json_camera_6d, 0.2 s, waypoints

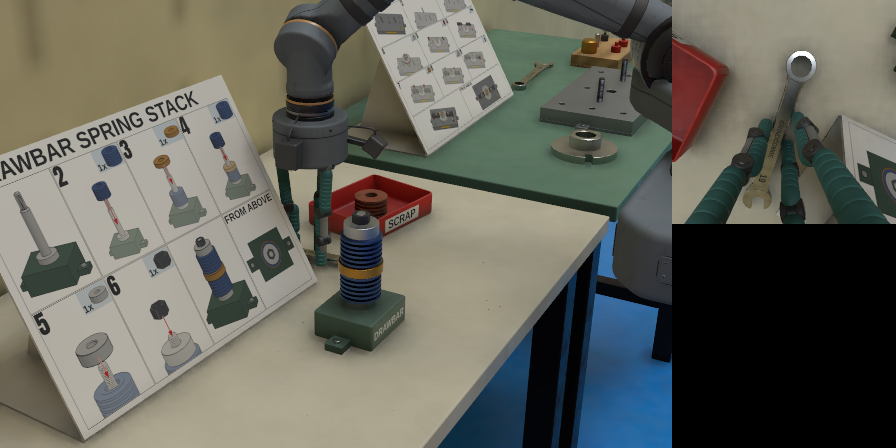R -34 36 1408, 0 91 41, 56 34 -75, 30. Camera 631, 0 -91 -41
{"arm": {"position": [-0.034, 0.036, 1.408], "rotation": [0.827, -0.231, 0.514, 0.563, 0.337, -0.755], "gripper": 0.030}}

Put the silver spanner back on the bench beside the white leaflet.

{"arm": {"position": [-0.034, 0.039, 1.408], "rotation": [0.827, -0.229, 0.514, 0.562, 0.339, -0.754], "gripper": 0.045}}
